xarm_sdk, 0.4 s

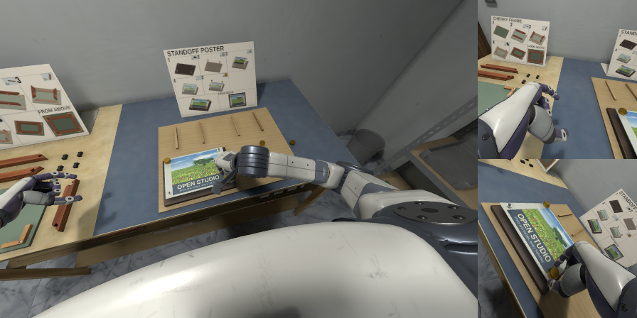R 394 -45 68, 0 -1 -100, 88 47 0, 17, tips 15 24 125, 17 67 126, 7 45 69, -10 42 62, -21 41 56. L 428 401 150, 28 -58 -77, -90 -44 0, 38, tips 11 -9 124, 21 -88 125, 5 -36 72, -9 -34 63, -20 -35 59. Base. Head -15 56. Camera 118 -18 584, 54 -14 -83, -26 -97 0
right.set_servo_cartesian([394.2, -45.4, 68.3, -179.8, 0.4, 117.9])
right.set_gripper_position(148)
right.move_thumb(14.7, 24.5, 124.6)
right.move_index(16.6, 67.3, 125.6)
right.move_middle(6.8, 45.1, 69.1)
right.move_ring(-9.9, 42.2, 62.2)
right.move_little(-21.3, 40.8, 56.0)
left.set_servo_cartesian([427.7, 401.0, 150.0, -179.9, -40.0, -63.9])
left.set_gripper_position(333)
left.move_thumb(11.2, -9.3, 124.0)
left.move_index(21.3, -88.0, 125.0)
left.move_middle(5.3, -35.8, 72.0)
left.move_ring(-9.0, -34.4, 63.0)
left.move_little(-20.3, -35.1, 58.7)
base.move(0.0, 0.0, 0.0)
head.move(-15.0, 56.1)

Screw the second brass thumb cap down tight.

right.set_servo_cartesian([394.3, -45.3, 68.3, -179.8, 0.4, 117.9])
right.set_gripper_position(41)
right.move_thumb(0.0, 33.6, 123.7)
right.move_index(30.0, 57.8, 124.8)
right.move_middle(6.8, 45.0, 68.7)
right.move_ring(-9.9, 42.1, 61.8)
right.move_little(-20.9, 40.8, 56.0)
left.set_gripper_position(329)
left.move_thumb(11.4, -9.3, 123.5)
left.move_index(21.7, -87.5, 125.4)
left.move_middle(5.4, -35.6, 72.4)
left.move_ring(-9.1, -33.9, 63.8)
left.move_little(-19.7, -35.2, 58.6)
base.move(0.0, 0.1, 0.0)
